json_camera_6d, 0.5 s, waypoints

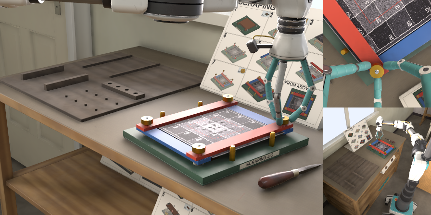R 279 23 1187, 0 93 36, 49 -31 81, 27, tips 0 -20 199, 17 10 199, -17 11 199. Base. Camera 508, 0 -93 -36
{"arm": {"position": [0.279, 0.023, 1.187], "rotation": [-0.870, -0.180, 0.459, 0.493, -0.315, 0.811], "gripper": 0.027, "thumb": [0.000, -0.020, 0.199], "index": [0.017, 0.010, 0.199], "middle": [-0.017, 0.011, 0.199]}, "base": [0.000, 0.000, 0.000]}

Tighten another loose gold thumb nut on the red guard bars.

{"arm": {"position": [0.279, 0.023, 1.187], "rotation": [-0.870, -0.180, 0.459, 0.493, -0.315, 0.811], "gripper": 0.007, "thumb": [0.000, -0.006, 0.195], "index": [0.000, 0.000, 0.193], "middle": [-0.002, 0.002, 0.194]}, "base": [0.000, 0.000, 0.000]}
